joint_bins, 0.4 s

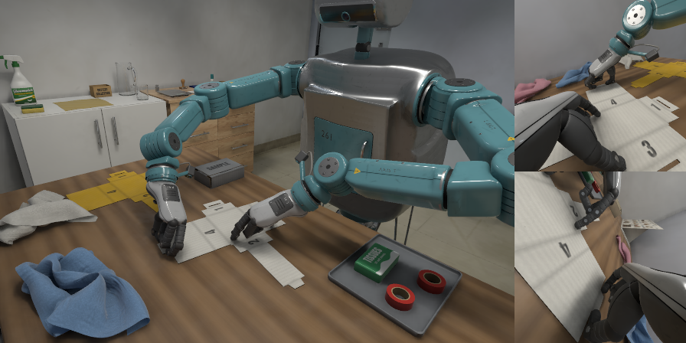R joints 94 14 -92 56 106 -42 -62, 680 -15 -2, 35 1 -94, 5 100 3, 22, tips 16 21 106, 17 72 108, 6 44 67. L joints 93 47 -101 124 31 -47 108, 499 55 15, -3 -54 -84, -100 6 0, 56, tips 18 2 125, 16 -95 126, 6 -44 73. Torso joints 187. Base. Camera 851 504 408, -57 -72 -40, -79 61 3

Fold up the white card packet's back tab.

133 131 126 137 122 131 137 18 128 128 128 128 128 128 128 128 127 128 128 128 128 128 128 128 146 128 128 128 128 128 128 128 128 128 128 128 128 128
